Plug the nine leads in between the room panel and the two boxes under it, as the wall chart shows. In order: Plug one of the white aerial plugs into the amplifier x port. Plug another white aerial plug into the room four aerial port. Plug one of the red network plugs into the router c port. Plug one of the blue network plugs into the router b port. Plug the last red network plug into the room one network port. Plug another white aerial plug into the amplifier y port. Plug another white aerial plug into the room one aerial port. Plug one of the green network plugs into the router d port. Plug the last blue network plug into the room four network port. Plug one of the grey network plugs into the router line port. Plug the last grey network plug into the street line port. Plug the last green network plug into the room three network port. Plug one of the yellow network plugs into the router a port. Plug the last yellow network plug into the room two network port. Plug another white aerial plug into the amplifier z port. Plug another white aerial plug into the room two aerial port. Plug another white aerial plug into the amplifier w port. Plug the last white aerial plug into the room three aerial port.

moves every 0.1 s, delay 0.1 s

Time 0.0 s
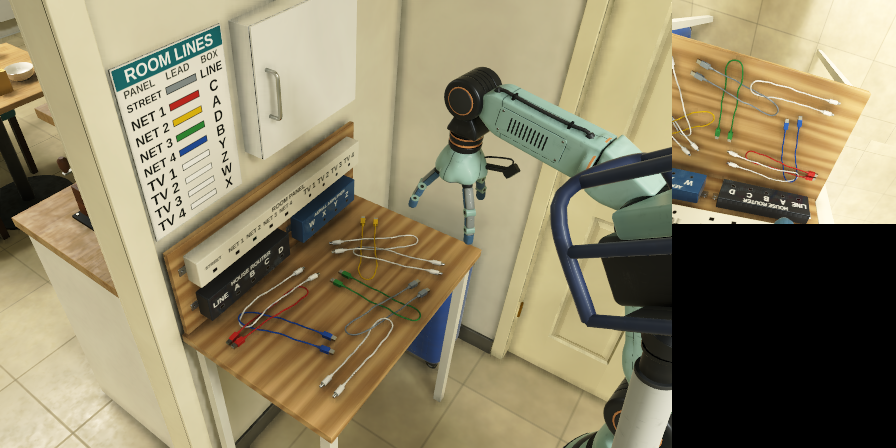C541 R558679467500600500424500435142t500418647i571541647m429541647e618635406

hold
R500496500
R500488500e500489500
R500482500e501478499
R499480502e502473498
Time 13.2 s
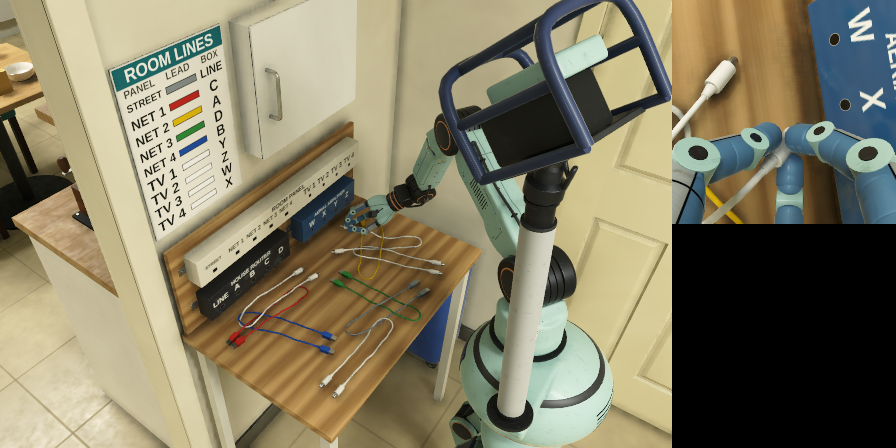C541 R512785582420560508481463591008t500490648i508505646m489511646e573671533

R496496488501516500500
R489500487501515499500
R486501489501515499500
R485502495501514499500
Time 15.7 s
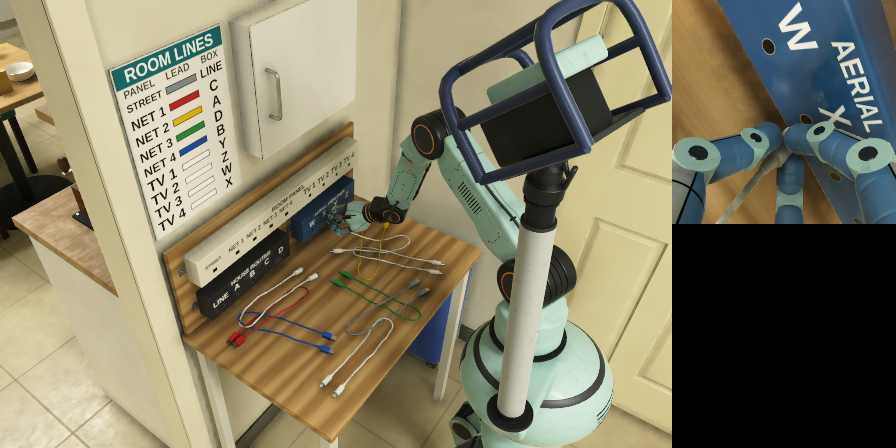C541 R497785584431559542520459589008t500490648i508505646m489511646e558669524

R495499502499501499500
R497501502
R499501502
hold
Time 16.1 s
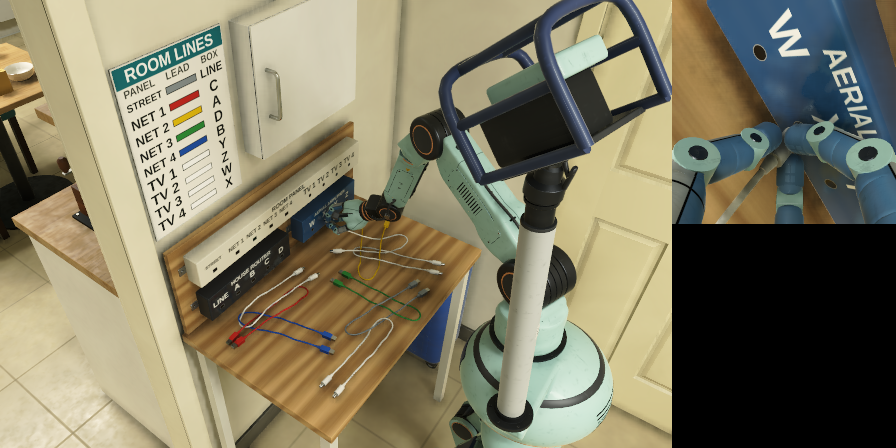C541 R496785585432560542520460589008t500490648i508505646m489511646e557669524

R499500501i501500501
R499501501i502500501
R498501501
R498500502i502501501
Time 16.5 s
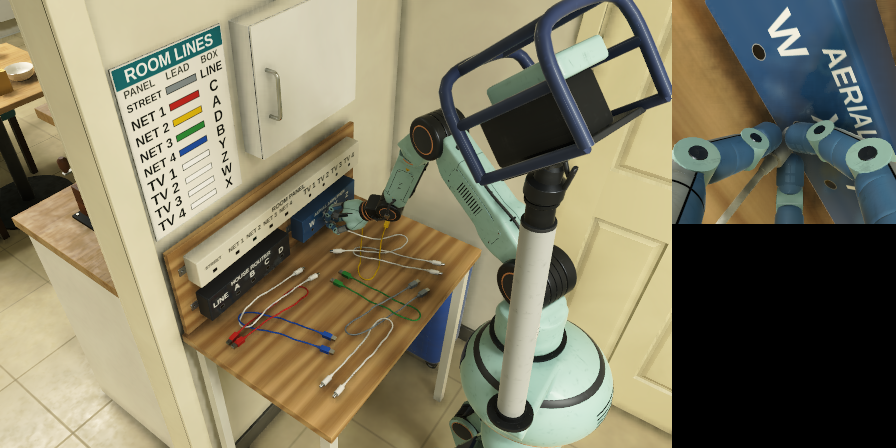C541 R496785585432560542520460589009t500490648i509505647m489511646e557669524

R497499502
R497499502i500501500
hold
R498500502
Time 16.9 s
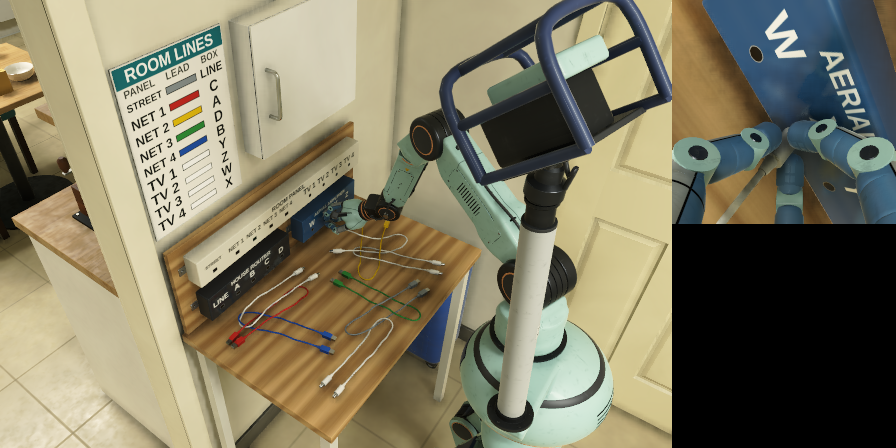C541 R495785585433560542520460589009t500490648i510506647m489511646e557669524

hold
hold
R497500502
hold
R497501503
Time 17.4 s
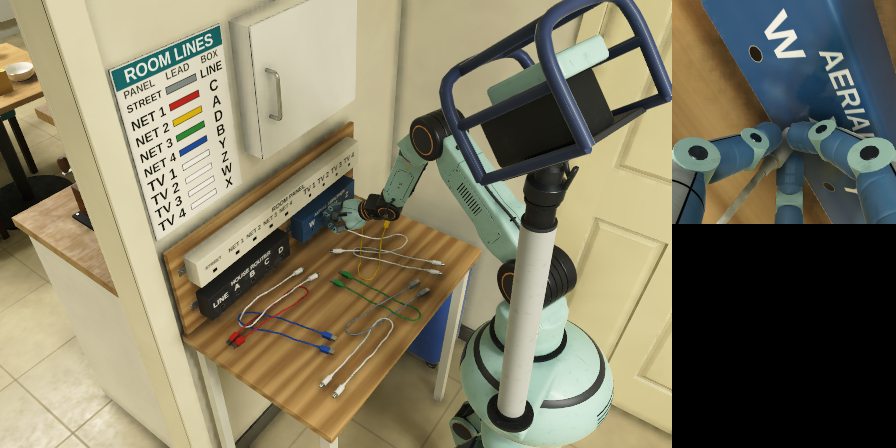C541 R495785585433561542520460589009t500490648i510506647m489511646e557669524

R497501503
hold
hold
hold
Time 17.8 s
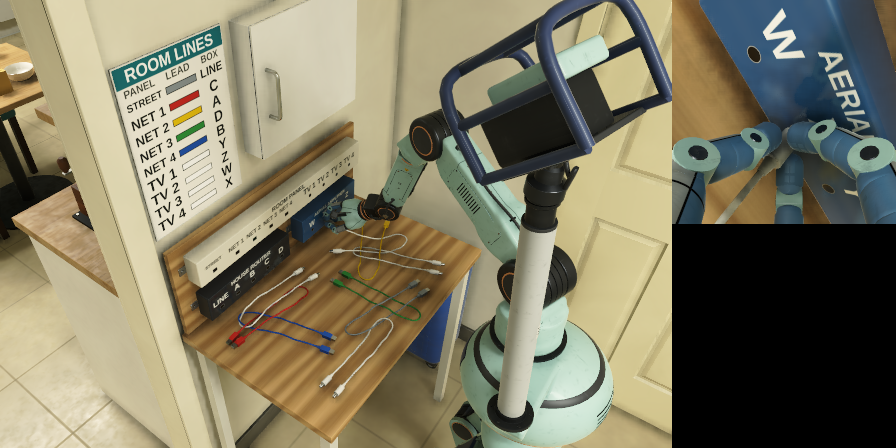C541 R495785586433561542520460589009t500490648i509506647m489511646e557670524

R498500501t500507497i499500500m506493496
R500500500t500502499i499500500m502498499
R501501499501501502500t500499500i501501500m499500500
R504503499503503504500t500496500i504502500m497501500
R506505498504504505500t500493500i506503500m495502500
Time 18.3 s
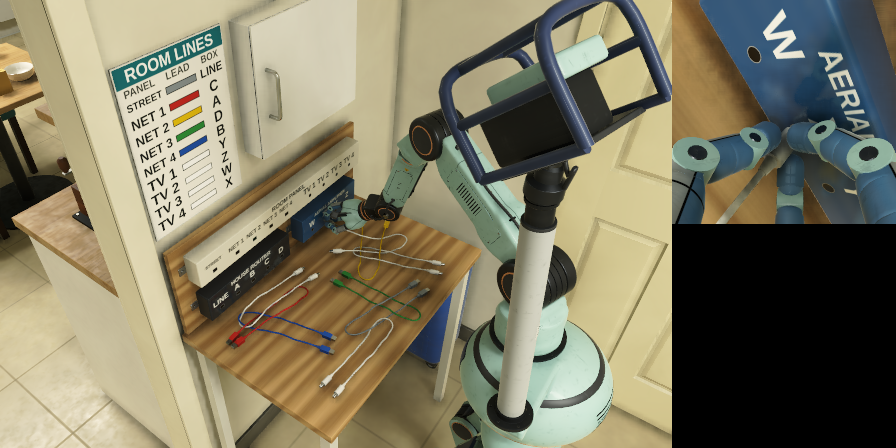C541 R495785585432559543521460589010t500489648i509506647m488512646e557670524

R507505497504504506500t500490499i507504500m491502500
R505503498503504505500t500494499m493500500
R504502499502503503500m498497500
Rm503496500
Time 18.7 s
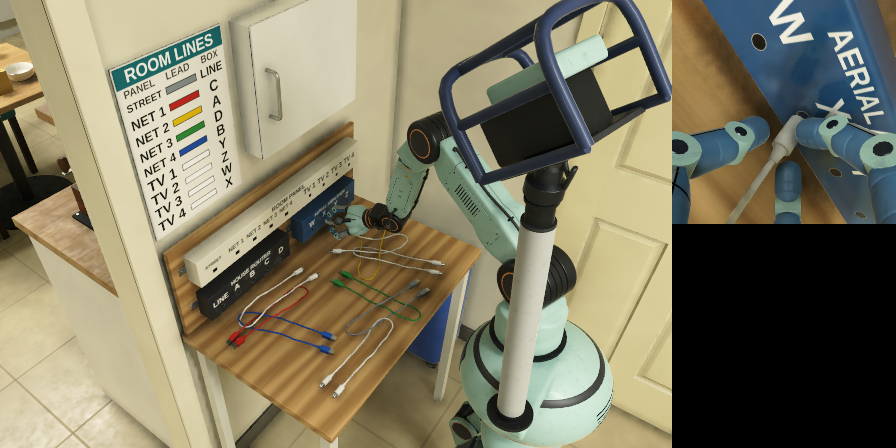C541 R497786585431551551530457585026t500480647i516510647m480513646e556673525

Rt500501500
Rm502498500
hold
Rt500505500i495497500m504497500
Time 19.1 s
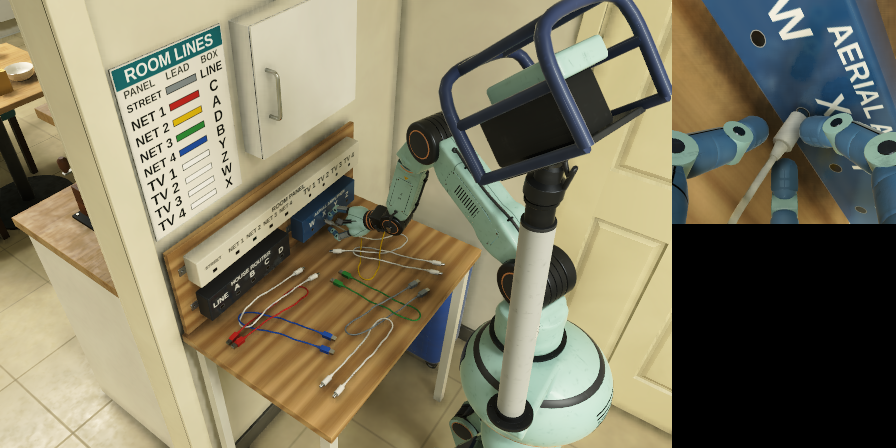C541 R498787585431551551531457585023t500481647i517510647m483510646e556673525

Rt500505500
R501500499t500506500i495497500m504498500
Rt500506500i494497499m504498500
R500500500t500505500i494497499m504498500
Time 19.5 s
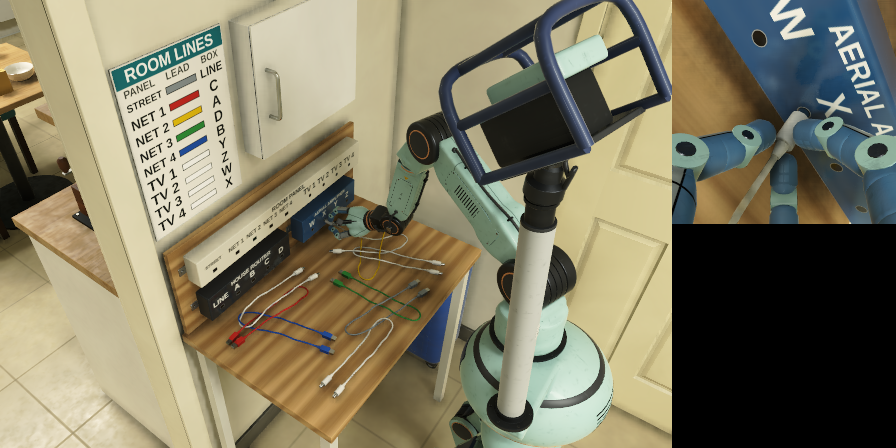C541 R498787584431551551531457585013t500486647i513508647m487508647e556673525

R499499501t500506500i497498499m504498500
R499498501t500502499m501499499
R498498501t500507496i492495495m508496495
R496498502
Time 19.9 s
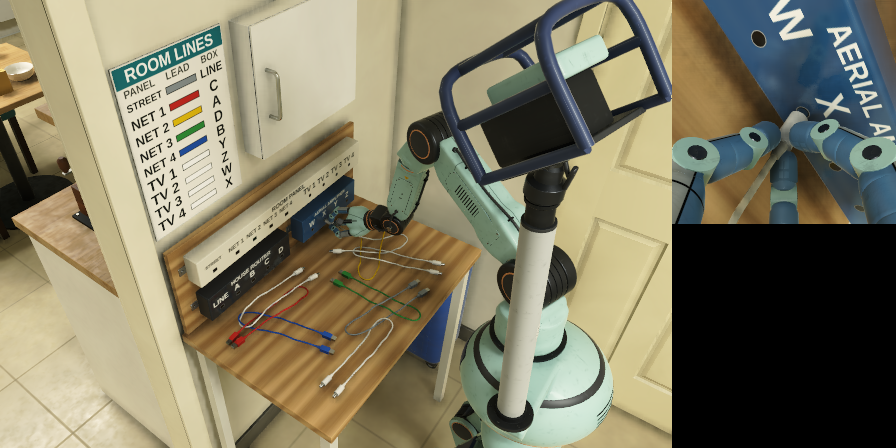C541 R498786584431551551531457585009t500489648i510506647m488507647e556673525

R495498503t500508497i492495496m509495496
R494498505
R493499506
R492499506501500501500
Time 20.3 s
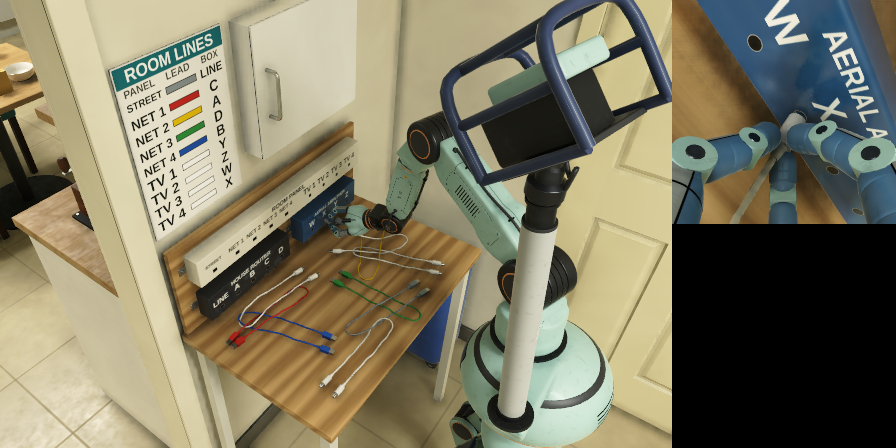C541 R497786585431551551530457585007t500489647i509506646m488506647e556673525

R492498506
R493498506
R494497505t500508496i495496497
R494497505
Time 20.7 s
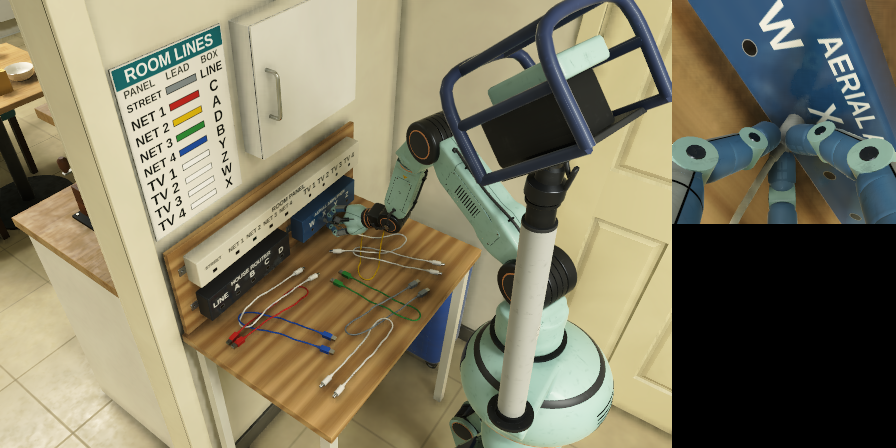C541 R496785585431551551530457585007t500489648i508505646m488505647e555673525

R496498504
R498500503
R500500501i496497499m510497496
R501500500
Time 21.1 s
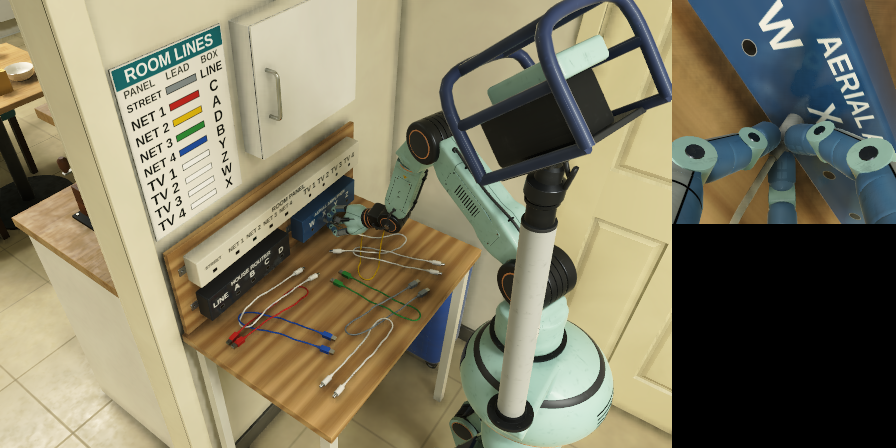C541 R497785585431551551530456585007t500489647i508505646m488506647e556672525

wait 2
Rt500506497i496497497m507497496
Rt500502499i499499499m502499499
Rt500499500i501501500m499501500
Rt500497500i503502500m497502500
R499499500t500495500i505503500m496503500
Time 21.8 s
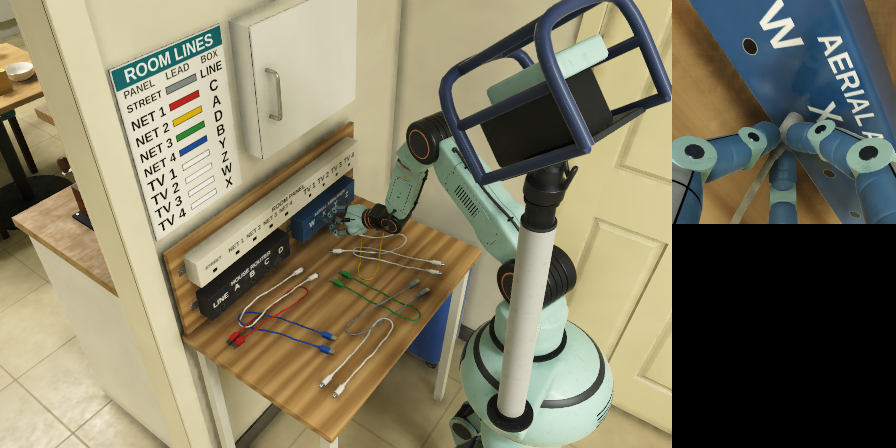C541 R497785585430550551531456584009t500488647i509505647m488506647e556673525

Rt500489499i510506499m491506499
R502498498t500490499i508505500m495504500
R504496497t500495500i505503500m497502500
R507493495
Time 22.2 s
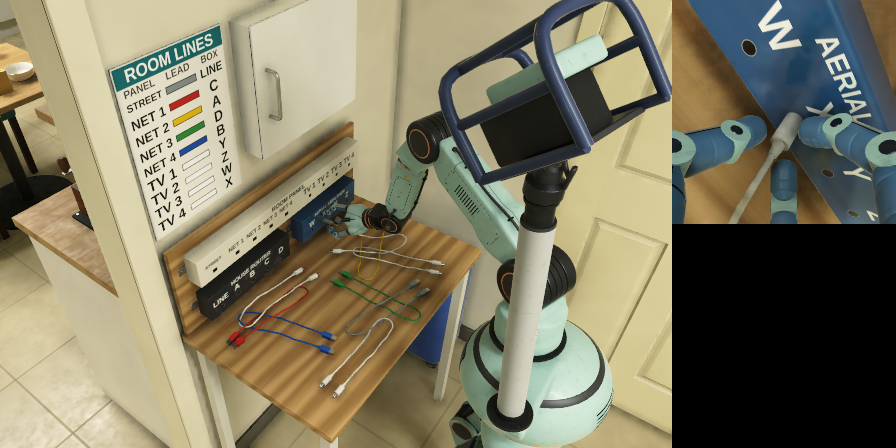C541 R497785585430550551531456584027t500478646i518510646m481511647e556672525

R509491493t500501500
R511490491
R512489491
R512489492
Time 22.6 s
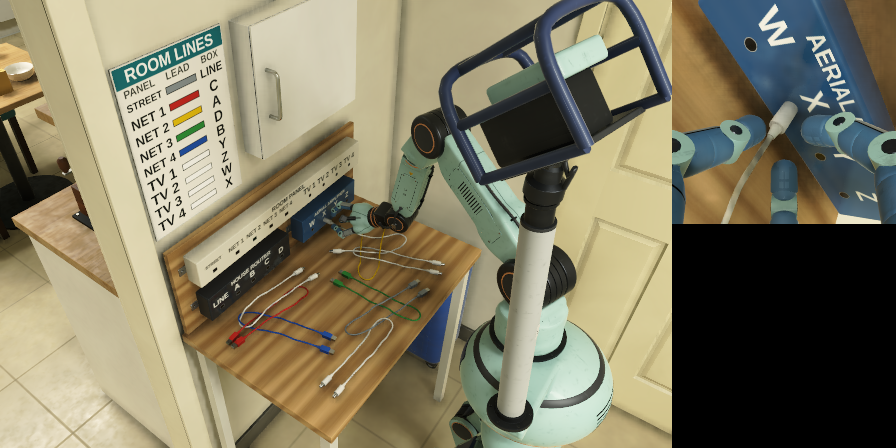C541 R501780581430550551531456584027t500478647i518511647m481511647e558668523

R509492494
R505496496
hold
hold
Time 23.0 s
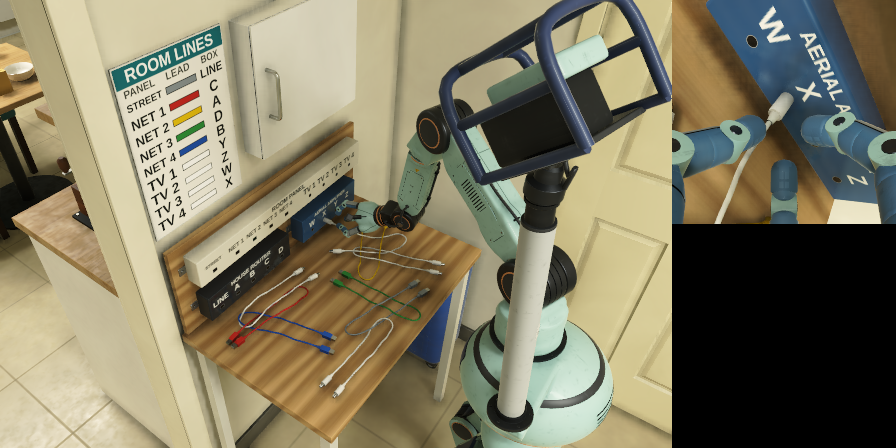C541 R505778579430550551531456584027t500478646i518511647m481511647e560664522

hold
R505497497500498499500t500505500i496497500m505497500
R509493494499495499500
R511492493499491499500t500505500i496497500
R512492493498488499500t500505500i495497500m505497500
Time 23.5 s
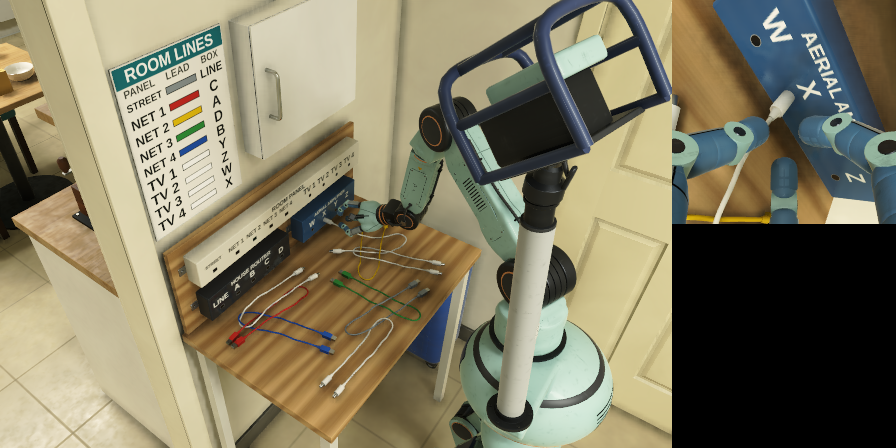C541 R506776578429551549528456586021t500482647i516509647m484509647e562662521

R513493493498485499500t500501500i498499499m502499499
R513495494498483498500t500507497i490495495m510494495
R510502499497482498500t500501499i499500499m501499499
R506509505497482497500t500507497i491495496m509495496
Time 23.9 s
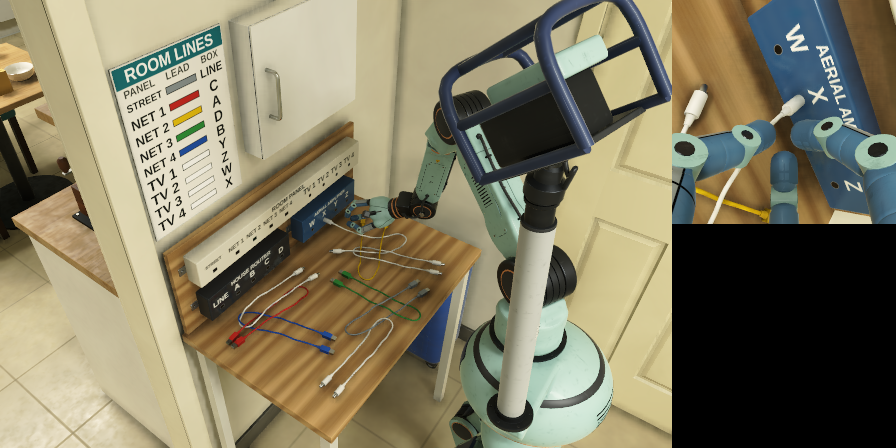C541 R512773574422553532508458590011t500486646i511506646m489506646e570659523

R503514506498482497500t500511495i487492492m513492492
R501515504498482498500t500515492i482489487m518490487
R501516502498482498500t500509495i487493492m513493491
R501517502499482497500t500496502i503503502m497502502
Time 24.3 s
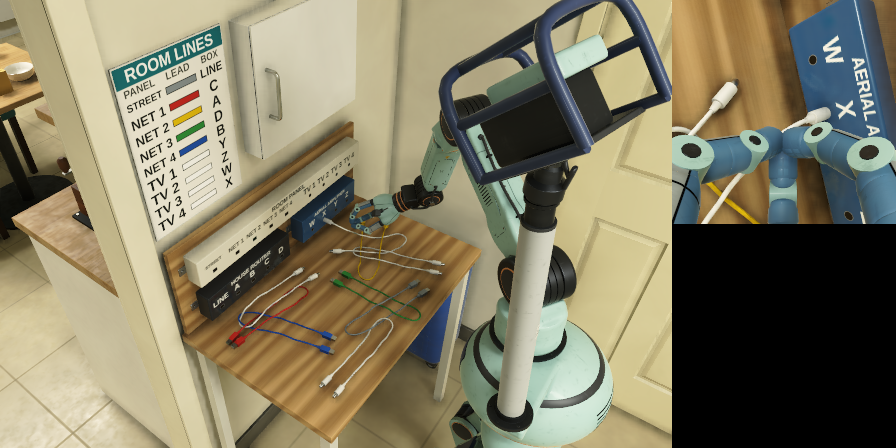C541 R513779575418557508482462591000t500492644i506503643m494503643e574665530

R501517502499485497500t500497502i502502502m498501502
R500516501499488498500
R500514500500492498500t500497501i504502502m496503502
R500511500500495499500t500498501
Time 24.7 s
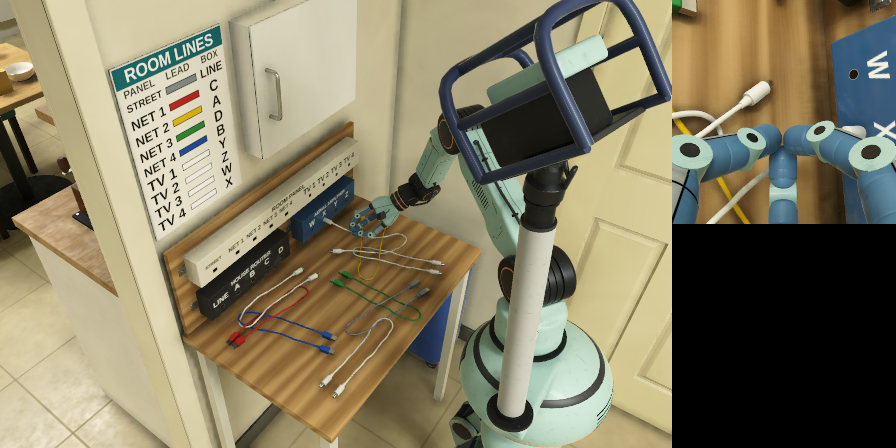C541 R514787575421560487459464584003t500489645i508504645m492504645e574677537

R500506500
R500502500t500500501i501501501m499501501
hold
hold
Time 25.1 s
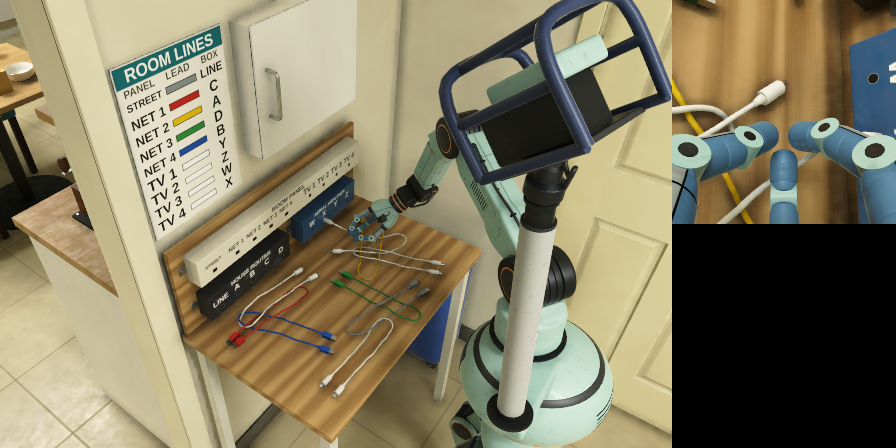C541 R514789575422561485456464583009t500487647i511506646m489506647e574678538

R493503496500503500500t500494500i505503500m495503500
R486506492500506500500t500492500i507504500m493504500
R483507490500507500500
R483507490500508500500t500496500
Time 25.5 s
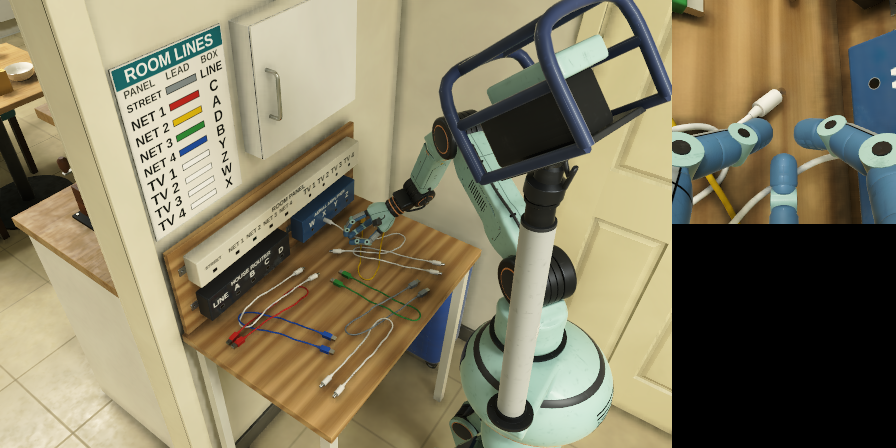C541 R509791572421561490462465586022t500481647i516509646m484509647e570678536

R484507491500508500500m497502500
R485507491500507500500
R488510494500504500500
R492513498
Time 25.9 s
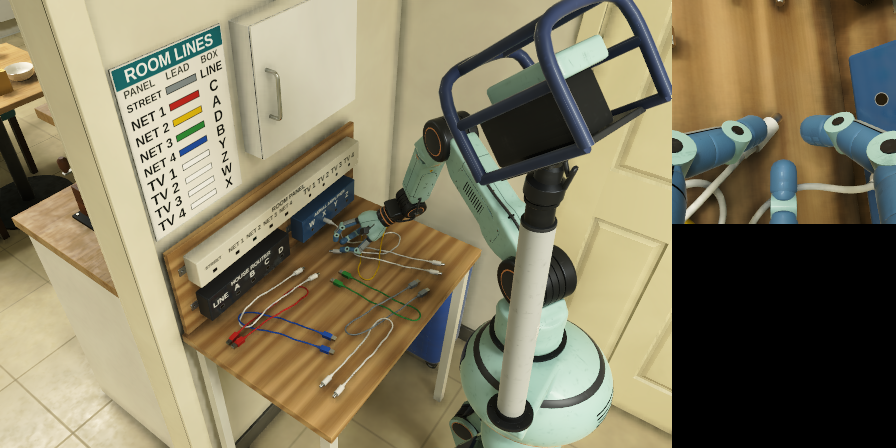C541 R503794569421561498470465589026t500479647i518510647m481511647e566677534

R496512500
R498509500
R499507500
R500507500
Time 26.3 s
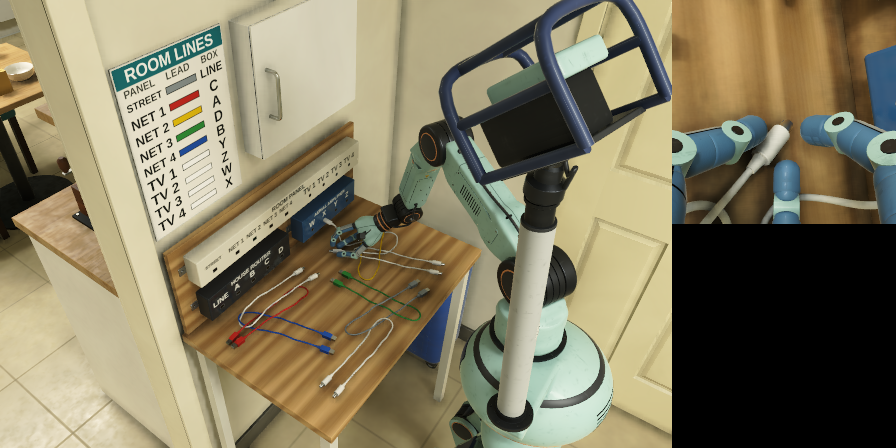C541 R501798569421561498471464589026t500479647i518510647m483513646e564682535

Rm497497501
Rm496496501
hold
Rt500498501m495495501
Rt500499500i491495500m507492500
Rt500501500m516487490
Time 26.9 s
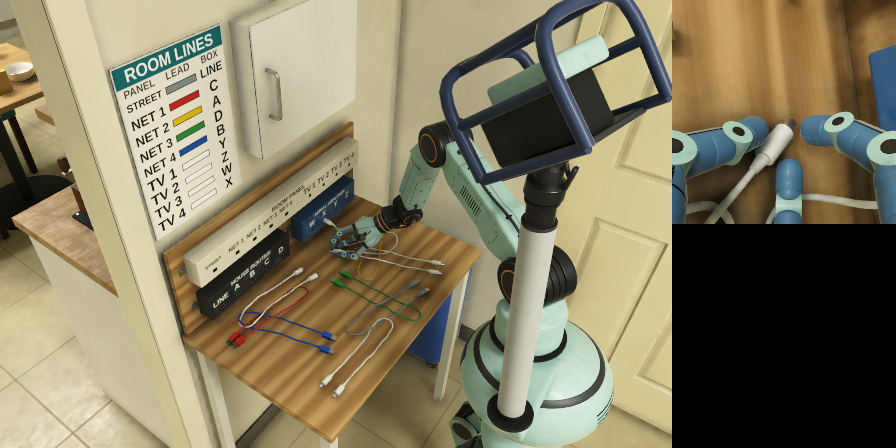C541 R501799569420561498471464589025t500480646i518510647m484513646e564682535

Rt500519495m516487490
Rm515487489
Rm512485487
Rt500511496m509481486
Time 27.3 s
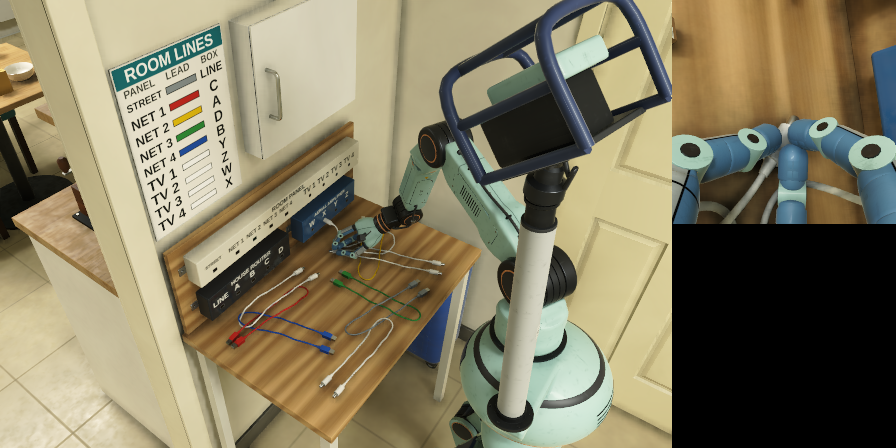C541 R501799569421561498471465589001t500493644i513504648m502505638e564682535

Rm509482486
Rt500508497m507488492
Ri496500499m501495499
Rm497501504
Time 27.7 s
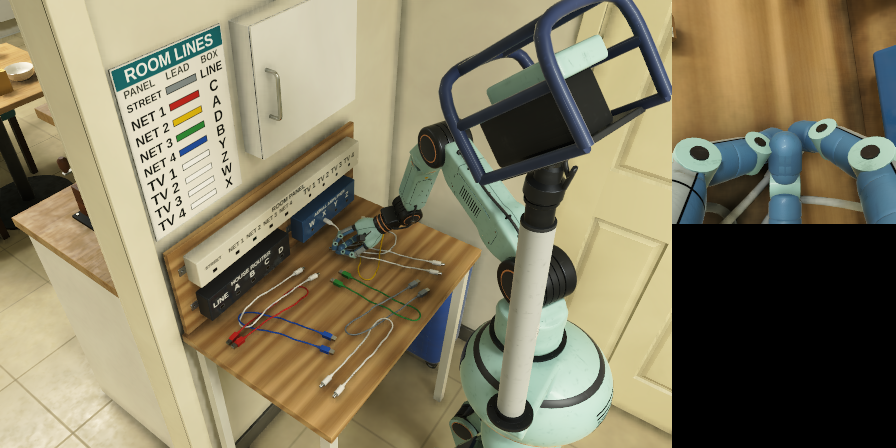C541 R501800569421561498471465589003t500495644i510505647m511495628e564683535

hold
hold
hold
hold
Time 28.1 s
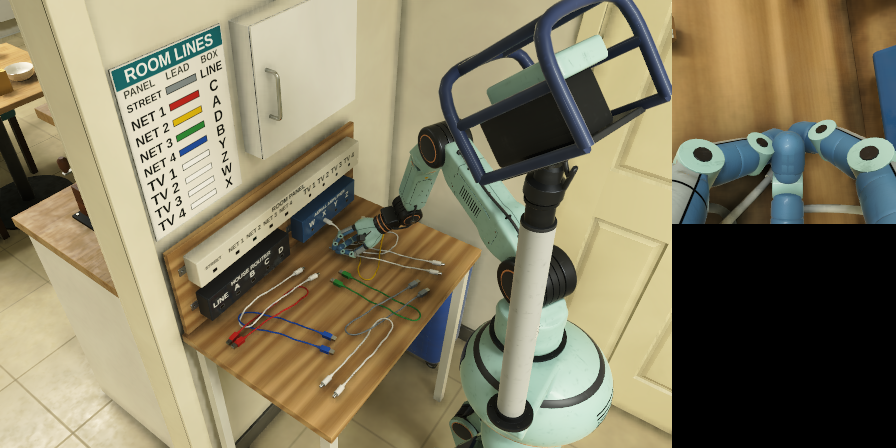C541 R501800569421561498471465589002t500496644i510506647m511496629e564683535

Rt500484502i508505499m471514517
R500499500t500483502i509505499
hold
Rm479509509
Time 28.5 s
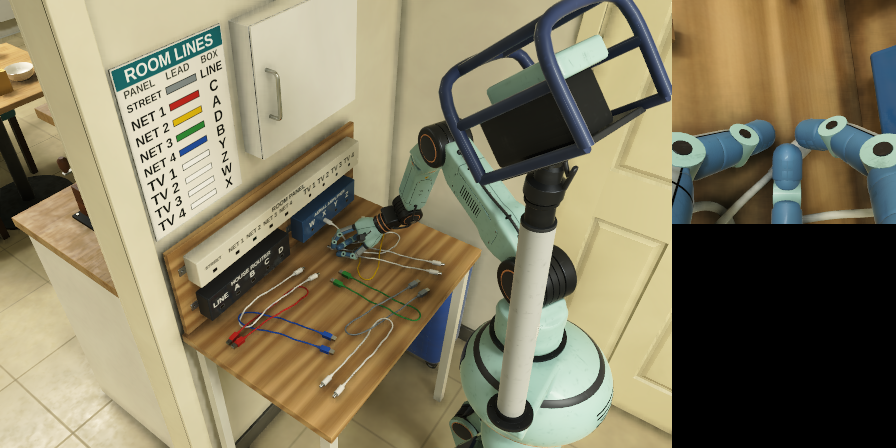C541 R501799569420561498471464589012t500482646i516509646m496505640e564682535

R499502500m480508508
R499502501m478508508
R501501501m476508508
R504498500m482505504
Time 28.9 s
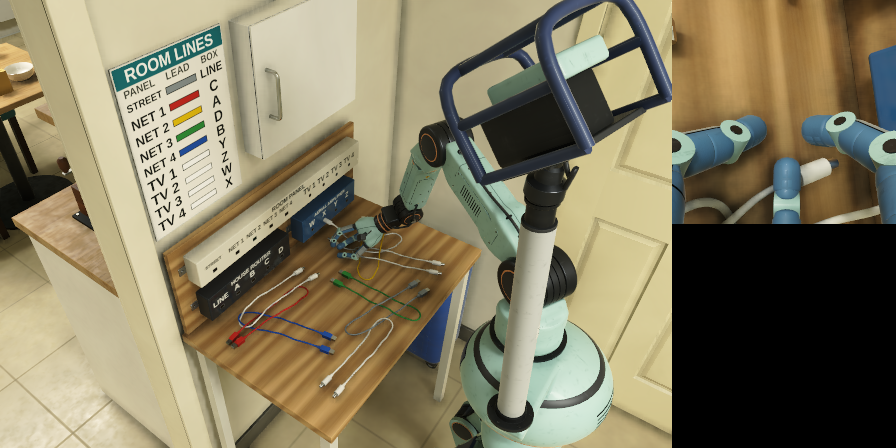C541 R502799569420561498471464589026t500479646i518511646m484512646e564682535

R508495500m484503504
R512492501m488500502
R515490501m493498501
R516489500m499497500
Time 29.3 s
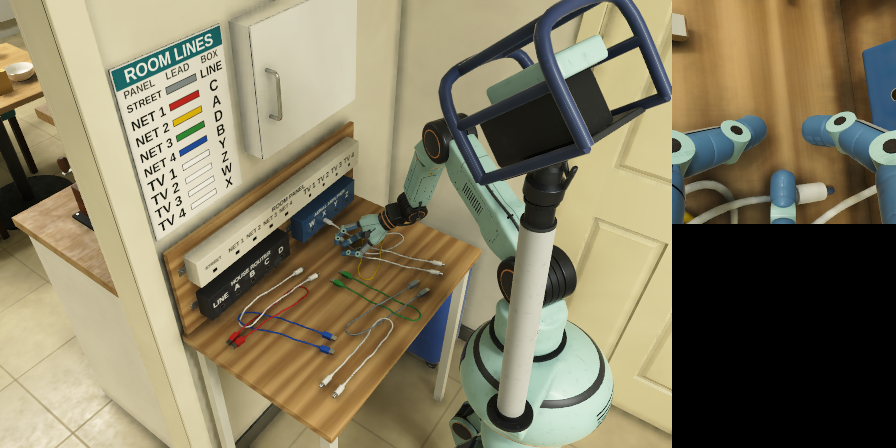C541 R507795569421561498471464589035t500479647i518511646m469515650e567678535

R514490501m503497499
R512491501m509497498
R506495500m511497497
Rm509498498
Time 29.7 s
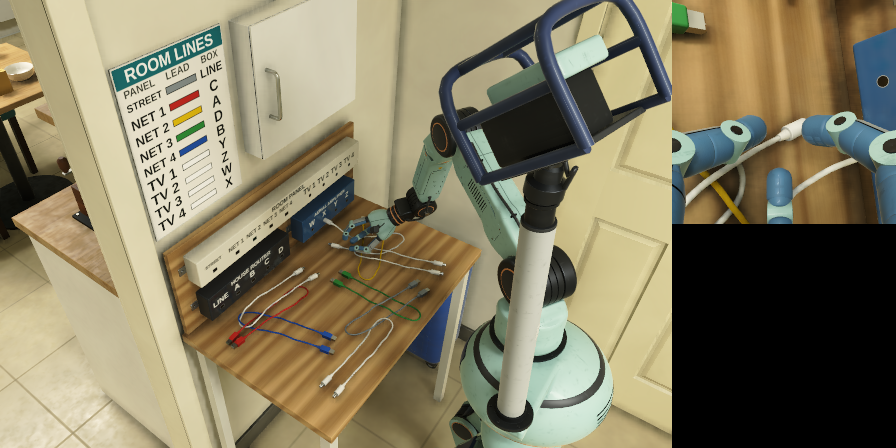C541 R511791570420561498471464589032t500479647i518511646m474512648e570675534

hold
Rm503500499
hold
R501499500t500505500i496498500m505498500
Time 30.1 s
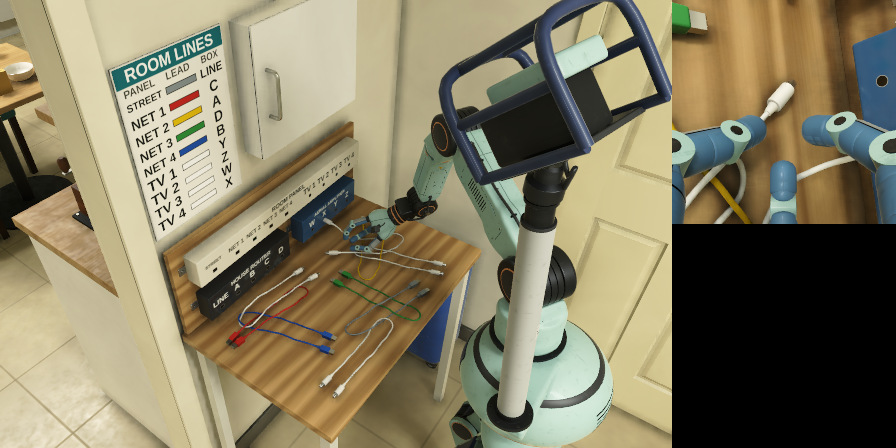C541 R511791569421561498471465589027t500479647i518511646m481511647e570675534

R506495500500501500500
R513490501499502499500t500505500i496498500
R520484503499504499500t500505500i496498500m505497500
R524481505500504500500t500504500i496498500m505497500
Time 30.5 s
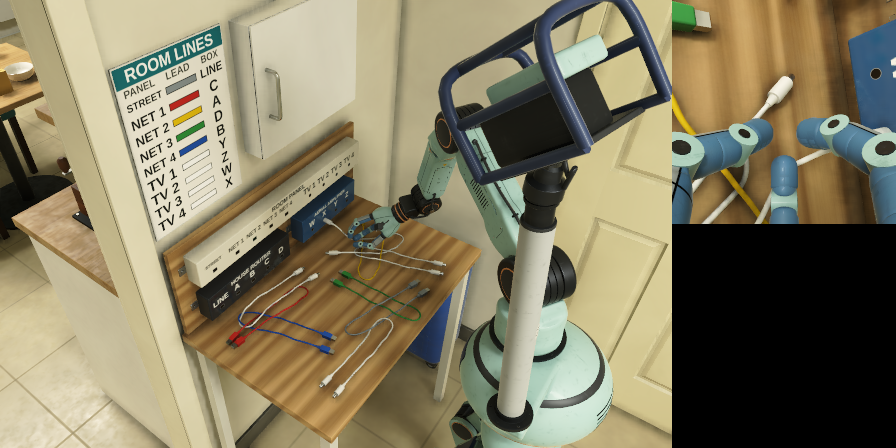C541 R517787570421561500473466590017t500484647i514509646m485509647e574670533

R510492506500501500500t500501500i500499500m501499499
R492506506500497500500t500505498i493496497m507496496
R484512505501496501500t500501500i498499500m501499500
R486510503501497501500t500504498i494497497m506496497
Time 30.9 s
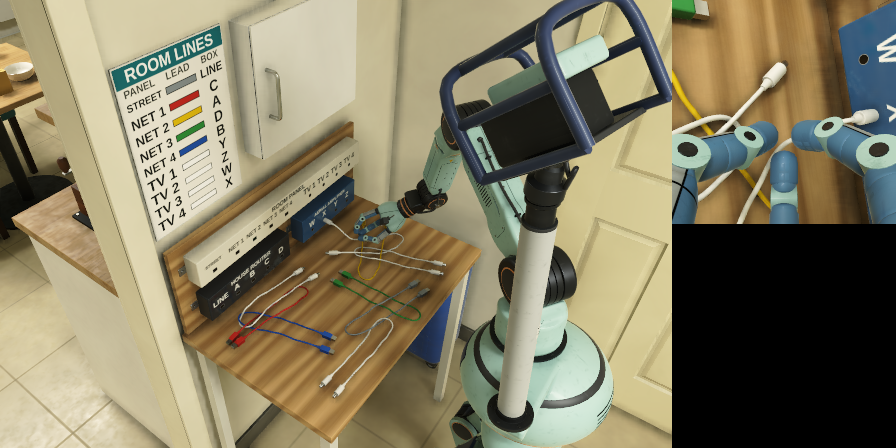C541 R516787572421561499472465589006t500489646i510506645m491505645e574671534

R492505500t500507496i491495495m510494495
R498502499t500499501i501500501m498501501
hold
Ri504502503
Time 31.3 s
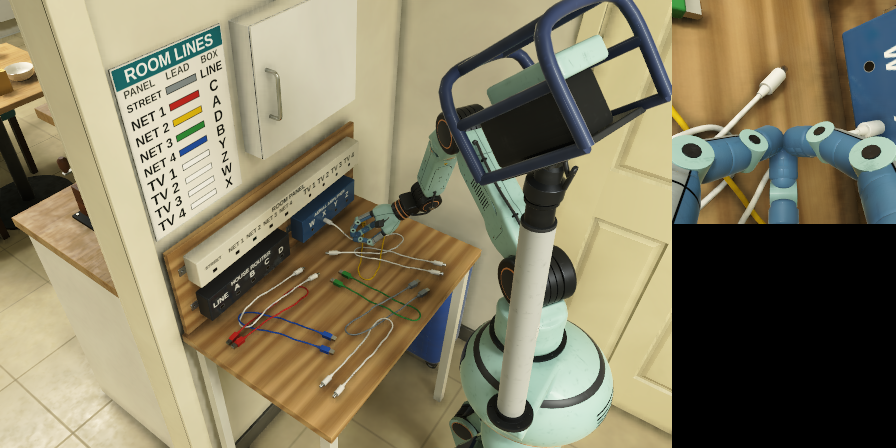C541 R514789572420560498471464589002t500490645i508504645m493504645e573673535

R499500500t500493500i506504501m494504501
R494502498500499500500t500491500i508505500m492505500
R488504496m493504500
R484505495500499500500
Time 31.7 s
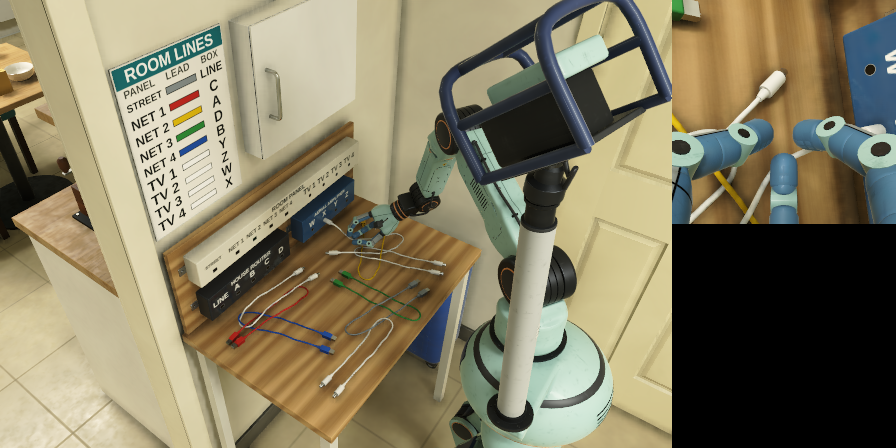C541 R512790572420560498470464589021t500481646i516509646m484509646e571674535

R483505494500498500500
R484506494
R484505494500499500500
R484505495500499500500
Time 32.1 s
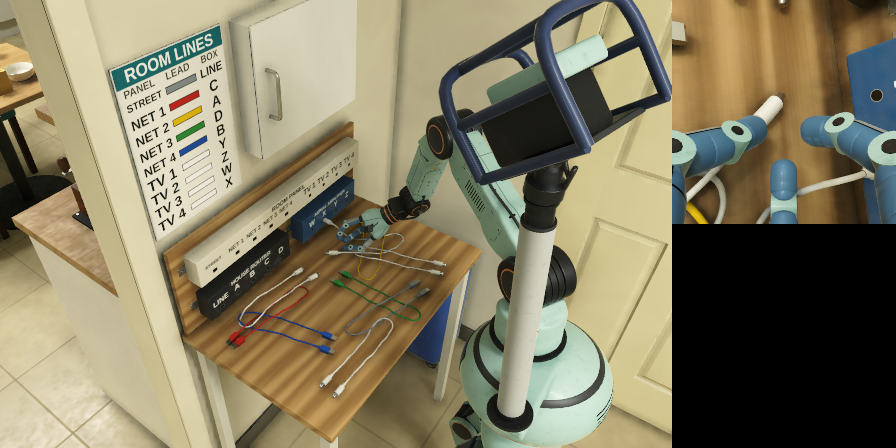C541 R505792569420561496469465588025t500479647i518510646m482510646e568676534

R484506495500498500500
R489509496
R493512499
R496511500
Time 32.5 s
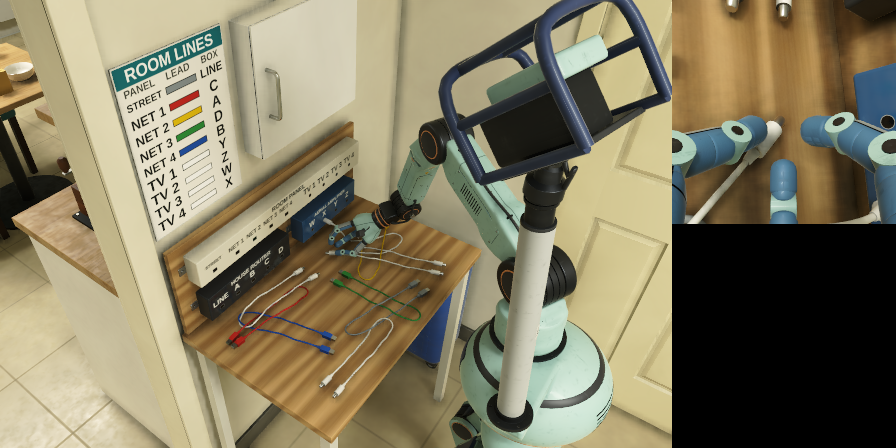C541 R500795568421561494467465587025t500479647i518510646m482510646e564679533

R498509500
R499507500
R500506500
R500504500m499500501
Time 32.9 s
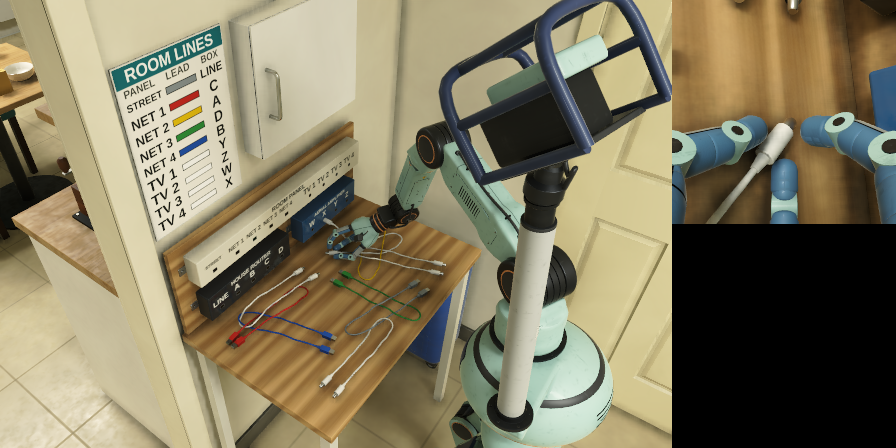C541 R499799568421560494467464587025t500480646i518510646m483511646e563683535

hold
R500503500t500498501
Rm497499501
Rt500506501i493496501m506495501
Rt500519496i491495501m514490494
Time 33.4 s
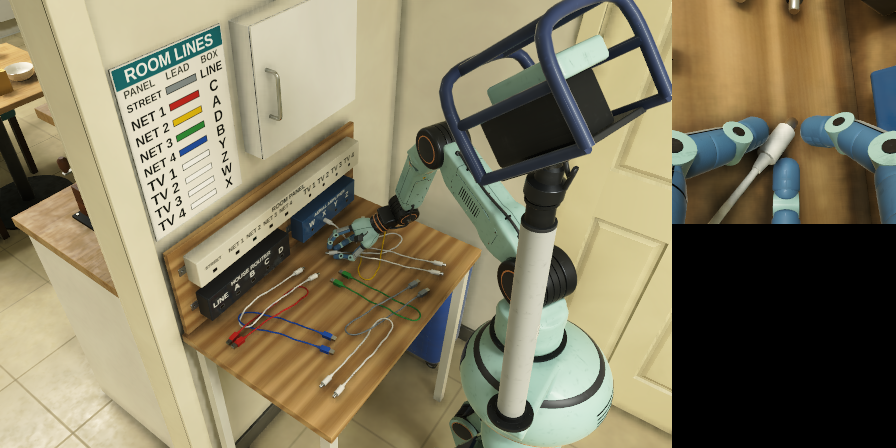C541 R499799567420560494467464587022t500481646i517510646m485511646e563683535

hold
Rt500512496m508492494
Rt500507497m507488494
Ri498499499
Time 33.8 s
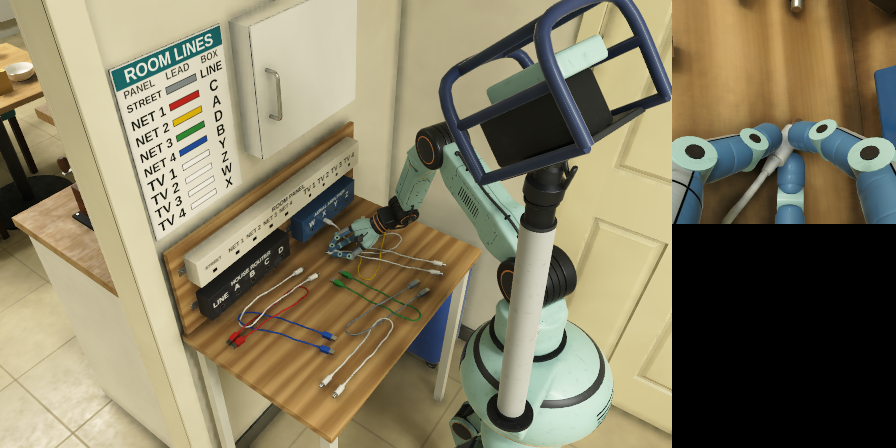C541 R499800568421561494467465587009t500490646i510506647m489512646e562683535

Ri497498498
hold
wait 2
R500502500
R500503500
